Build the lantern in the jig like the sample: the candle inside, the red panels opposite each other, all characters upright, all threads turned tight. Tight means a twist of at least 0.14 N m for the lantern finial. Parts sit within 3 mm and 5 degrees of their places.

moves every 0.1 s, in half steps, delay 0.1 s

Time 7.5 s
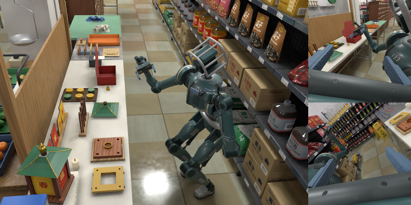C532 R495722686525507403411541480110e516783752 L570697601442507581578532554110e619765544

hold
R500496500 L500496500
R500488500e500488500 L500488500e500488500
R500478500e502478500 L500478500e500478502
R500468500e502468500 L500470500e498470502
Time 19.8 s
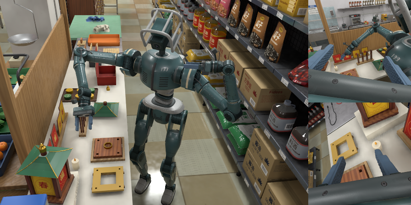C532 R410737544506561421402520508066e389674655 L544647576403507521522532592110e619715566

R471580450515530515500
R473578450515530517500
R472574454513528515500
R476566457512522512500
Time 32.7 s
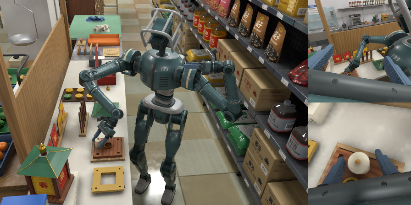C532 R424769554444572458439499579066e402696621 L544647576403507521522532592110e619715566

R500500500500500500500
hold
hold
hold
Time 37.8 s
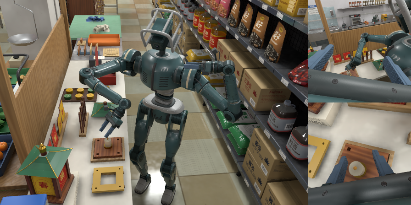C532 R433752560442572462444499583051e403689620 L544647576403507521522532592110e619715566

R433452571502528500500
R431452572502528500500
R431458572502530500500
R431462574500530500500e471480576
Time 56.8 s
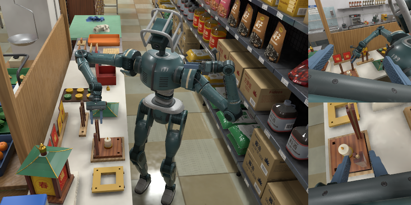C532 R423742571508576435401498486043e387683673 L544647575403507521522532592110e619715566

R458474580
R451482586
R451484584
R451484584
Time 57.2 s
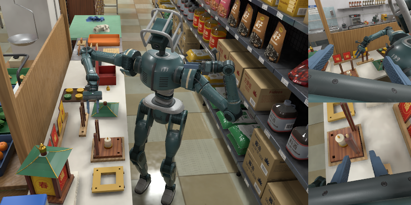C532 R415736588508576435401498486043e392688697 L544647576403507521522532592110e619715566

R451484584500500498500e561544595
R449486586e565546584
R449490586498500500500e568542570
R449500586e568536560
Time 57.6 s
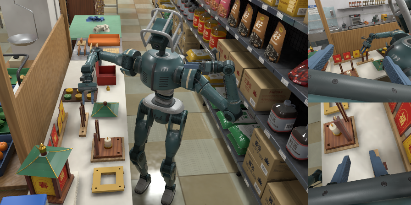C532 R404732607508576435401499487043e405697717 L544647576403507521522532592110e619715566

R449510584e562532547
R455522575e554524537
R460530561e540514526
R474532530e518506512
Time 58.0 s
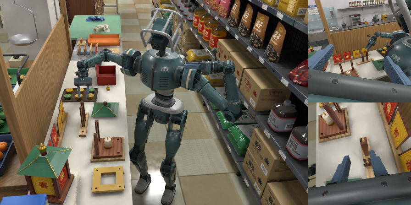C532 R393734625509575434401499486043e419704729 L544647576403507521522532592110e619715566

R490530500e498504498
R498518489e491496494
Re496498499
hold
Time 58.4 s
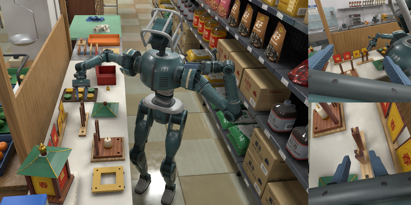C532 R390740628509575435401499486043e421705730 L544647575403507521522532592110e619715566

hold
hold
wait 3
R502500498
hold
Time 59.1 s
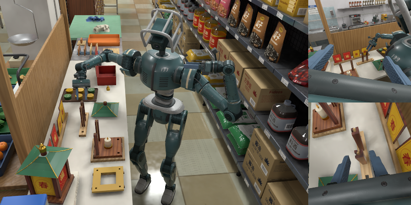C532 R390740628508575435401499486043e421705730 L544647576403507521522532592110e619715566

R500500500
hold
R501508496
R502522488
R502534480500502502500
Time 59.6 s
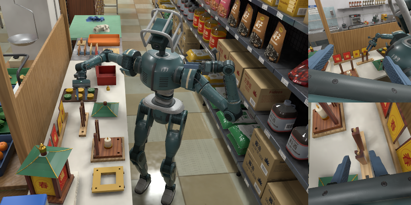C532 R390740627509575435401499486043e420705730 L544647576403507521522532592110e619715566

R502538478
R504536480
R501532482e486500489
R500522488
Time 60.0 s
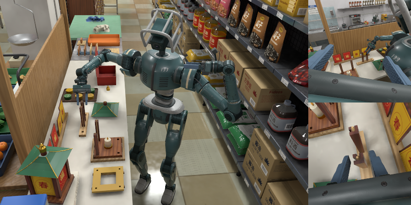C532 R391748623507575435401499487043e417703728 L544647576403507521522532592110e619715566

R501510494
hold
hold
R498498502500500500467
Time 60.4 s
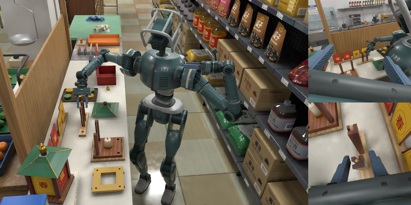C532 R391751621507575435401499487043e416704727 L544647576403507521522532592110e619715566

hold
R500500500
hold
hold
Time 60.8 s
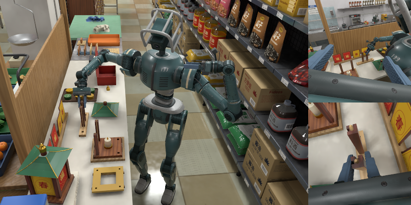C532 R391751621507575435401498487020e416704727 L544647576403507521522532592110e619715566

hold
R500492500
R500476500
R500456500500504500500
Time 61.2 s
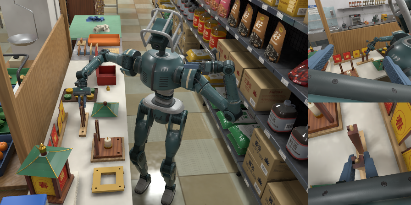C532 R391750621507575435401499487020e416704727 L544647576403507521522532592110e619715566

R500438500500510500500e506502503
R498420500500516500500e505504505
R496404499498524500500
R496398501500526500500e493496497
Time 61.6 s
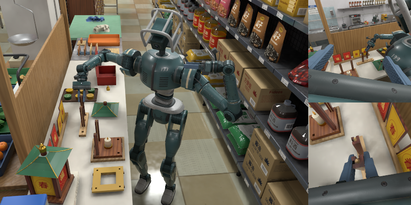C532 R390737621503575434400498494020e417703727 L544647576403507521522532592110e619715566

R496394501500526500500e482494486
R496394497500528500500e471490480
R501396496500530498500e463480472
R507400487500530498500e450472456
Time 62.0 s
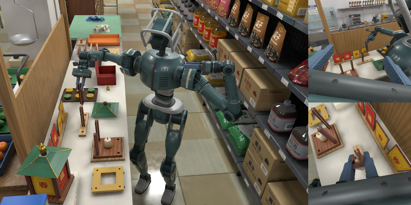C532 R389714621488575435401498515020e413702725 L544647576403507521522532592110e619715566

R517408473500532500500
R531426455500536500500
R544446439498536500500
R553466427498534500500
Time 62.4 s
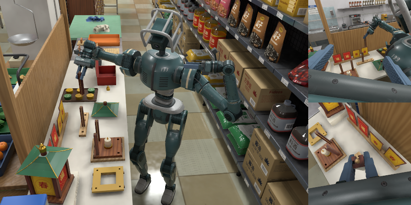C532 R393694616473575440408498539020e400693712 L544647576403507521522532592110e619715566

R558486422500532500500
R560496420500530498500
R562502420500528498500e480428362
R564508423500528500500e497432355
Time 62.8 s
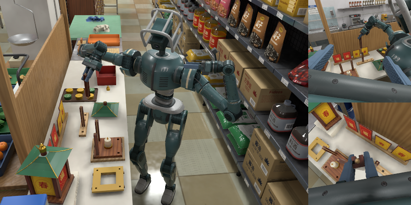C532 R406689599459575448421498561020e389678685 L544647576403507521522532592110e619715566

R567516427498530500500e514444354
R568534434498532500500e530442365
R566548443500532500500e547434381
R563560457500532500500e556436399
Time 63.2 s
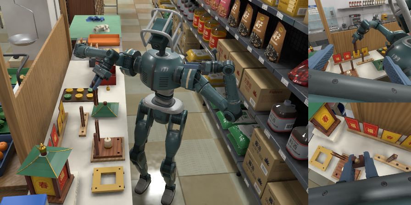C532 R420693583447574458437499577020e392664653 L544647576403507521522532592110e619715566

R561576471498532498500e565444407
R554584482498530498500e565458415
R551588491500528500500e564484413
R550592495500528500500e566500413
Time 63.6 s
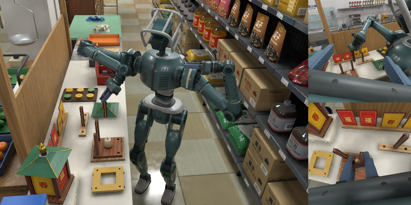C532 R433709576439574471457499590020e405652632 L544647576403507521522532592110e619715566

R548594493500528498500e565518415
R546590493500528498500
R546586495500526500500
R535570497500518500500
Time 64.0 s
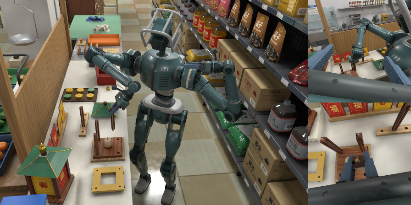C532 R444730574434574485477499597020e419656613 L544647576403507521522532592110e619715566

R519552498498510500500
R506532499
hold
hold
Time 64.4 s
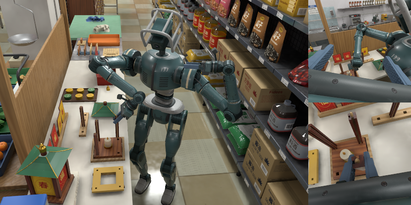C532 R449742574433573491486499599020e425664605 L544647576403507521522532592110e619715566

R500498500
hold
R500502500
R502506500
R504510501
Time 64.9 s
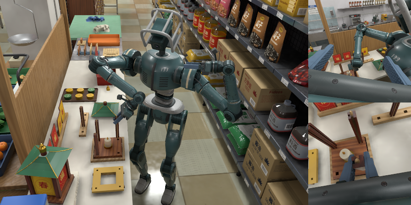C532 R449742574433574491486500599020e425665605 L544647576403507521522532592110e619715566

R504510501
R502510500
R500512500
R500512500
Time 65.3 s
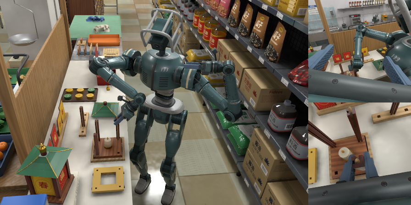C532 R450744574433573491486500599020e426666604 L544647576403507521522532592110e619715566

R500512500
R500510500
R500510500
R500508500
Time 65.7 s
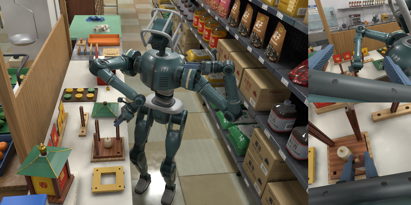C532 R450747574433573491486500599020e426668603 L544647576403507521522532592110e619715566

hold
R502504500
hold
hold
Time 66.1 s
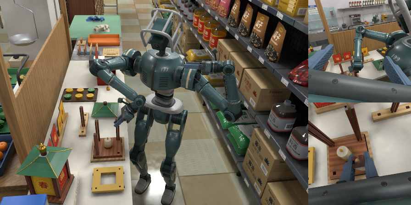C532 R450747574433573491486500599020e426668603 L544647576403507521522532592110e619715566

R500500500
hold
R500500500500500500500
hold
R500500500500500500518
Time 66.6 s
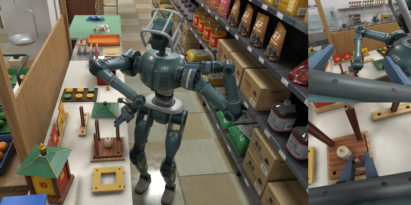C532 R450747574433573491486500599020e426668603 L544647576403507521522532592110e619715566

hold
hold
hold
hold
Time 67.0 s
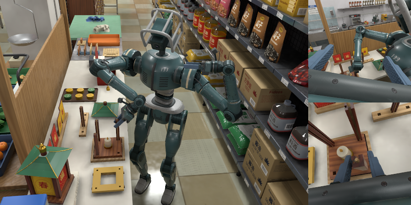C532 R450747574433573491486500599038e426668603 L544647576403507521522532592110e619715566

hold
R500494500
R500480500
R495462505500502498505
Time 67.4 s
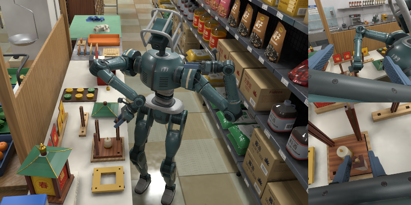C532 R450747574433573491486500599038e426668603 L544647576403507521522532592110e619715566

R481446513502502492500
R463444523503500486500
R440460537504500478500
R423476548503500472500
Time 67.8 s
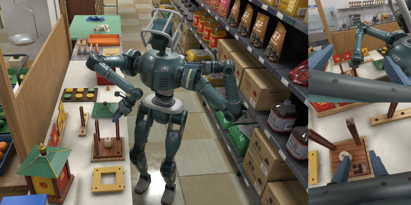C532 R446737576437577492486499599043e419661611 L544647575403507521522532592110e619715566

R416482553504500468500
R417482551504500470500e416508639
R417480551504500470500
R419480550504502470500
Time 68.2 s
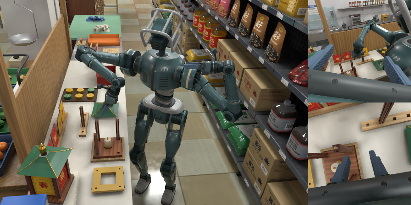C532 R428732587456589494486499599043e397661638 L544647576403507521522532592110e619715566

R419482552504502470500
R417486551504500470500
R415496551504500470500
R417508549506500471500
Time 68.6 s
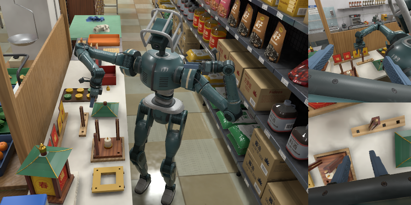C532 R410728599478597498486499599043e388670668 L544647576403507521522532592110e619715566

R424522546505500474500
R440530537504500480500
R467534522502500488500
R488530508
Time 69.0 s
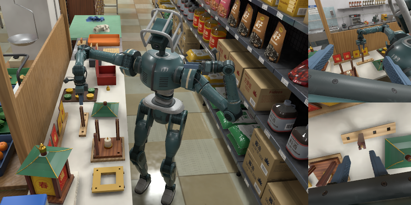C532 R393732609498600501487499599043e388680684 L544647576403507521522532592110e619715566

R498516502
hold
hold
R500512498
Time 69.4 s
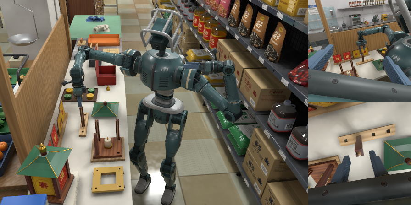C532 R392736610499600501486499599043e389681685 L544647576403507521522532592110e619715566

R500526498e500496500
R502536498500502500500
R502538498
R500540500
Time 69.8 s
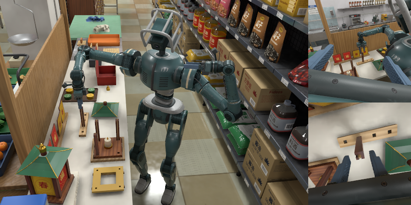C532 R392741609499600501487499599043e388681684 L544647576403507521522532592110e619715566

R500536500
R500530500
R500524500
R500512500
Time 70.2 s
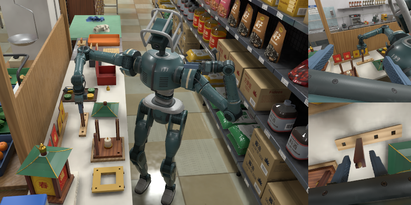C532 R392749609499600501487499599043e388682683 L544647576403507521522532592110e619715566

hold
R500500500
R500500500500500502467
hold
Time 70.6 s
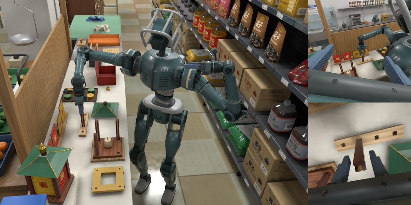C532 R392750609499600501487499599043e388682683 L544647576403507521522532592110e619715566

hold
hold
hold
hold
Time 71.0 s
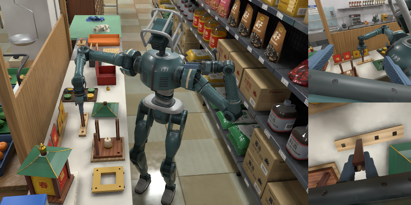C532 R392750609498600501487499599020e388682683 L544647576403507521522532592110e619715566

R500496500
R500482500
R502468498500498500500
R511462494500488498500
R521460488500476498500
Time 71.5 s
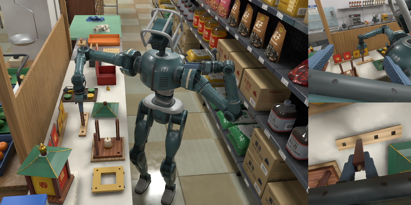C532 R392747609498600501487499599020e388682684 L544647576403507521522532592110e619715566

R528460483500468500500
R532464482500464500500
R532464482500462500500
R534462482500462500500e500474480
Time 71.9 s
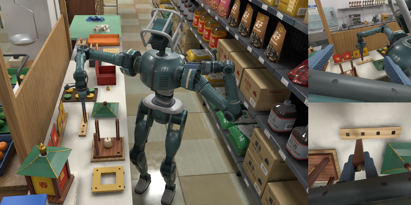C532 R398738606499600501465499594020e388679680 L544647576403507521522532592110e619715566

R534462480500464500500
R534462480500464500500
R532464482500462500500
R532462482498462500500
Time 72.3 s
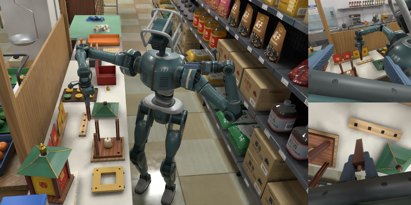C532 R405730602499600501440498580020e388674675 L544647576403507521522532592110e619715566

R532462482500464498500
R532462480500464498500
R532462480500462500500
R532464482500462500500
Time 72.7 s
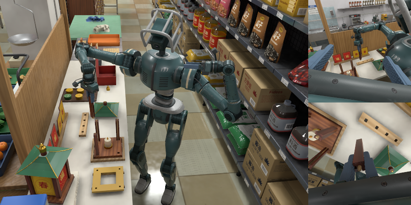C532 R413722598499600501420499560020e389670669 L544647576403507521522532592110e619715566

R534462482498462500500
R532464482498464500500
R532466480500464500500
R533470478500462500500e510476467
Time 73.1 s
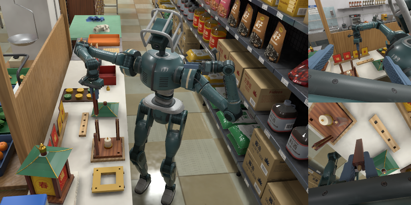C532 R420713594499600500406499534020e390665663 L544647576403507521522532592110e619715566

R531474477500462500500e512476470
R529478477500464500500e512480470
R529482477500464500500
R529488477500462500500
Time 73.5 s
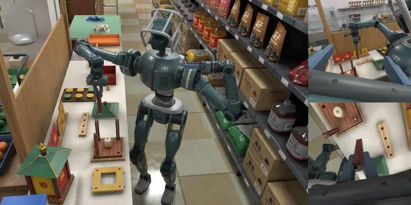C532 R427708589499600500400499506020e393660655 L544647576403507521522532592110e619715566

R527494475500462500500
R526498472498464500500
R524502470498464500500
R524506470500462500500
